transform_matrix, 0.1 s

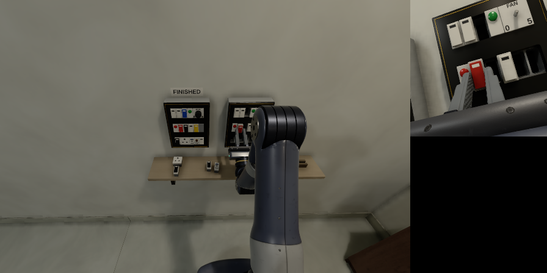R 574 -11 1028, 87 1 50, 1 -100 0, 21. Base. Camera 26 152 1459, 77 -1 -64, -2 -100 0
matrix: -0.496 0.006 0.868 0.574 0.000 -1.000 0.007 -0.011 0.868 0.003 0.496 1.028; gripper: 0.021
base: 0.000 0.000 0.000

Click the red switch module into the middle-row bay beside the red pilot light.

matrix: -0.500 0.007 0.866 0.579 0.000 -1.000 0.008 -0.011 0.866 0.004 0.500 1.030; gripper: 0.013
